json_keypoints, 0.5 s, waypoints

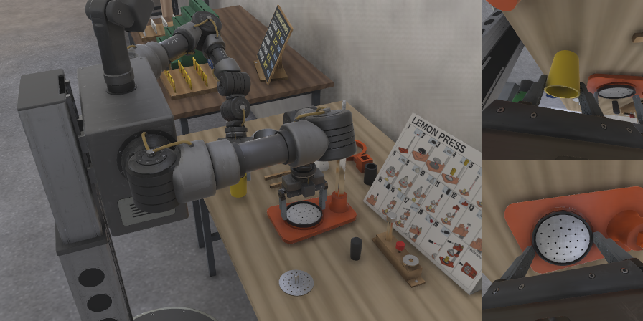R 481 -21 44, 1 0 -100, 100 1 1, 109. L 338 146 89, -20 -54 -82, 94 -35 0, 57. Base. Camera 14 -1081 973, 22 81 -54, 95 -31 -6
{"right": {"points": [480.3, -20.7, 164.4, 416.6, -21.8, 44.0, 545.8, -20.5, 44.9]}, "left": {"points": [361.6, 211.0, 186.6, 373.8, 132.4, 88.9, 301.8, 159.2, 88.6]}, "base": [0.0, 0.0, 0.000]}

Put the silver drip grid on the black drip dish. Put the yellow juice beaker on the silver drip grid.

{"right": {"points": [477.4, -23.7, 189.4, 413.5, -24.8, 68.8, 543.5, -23.5, 70.1]}, "left": {"points": [363.5, 208.0, 188.4, 374.4, 129.9, 90.6, 305.1, 155.6, 90.3]}}
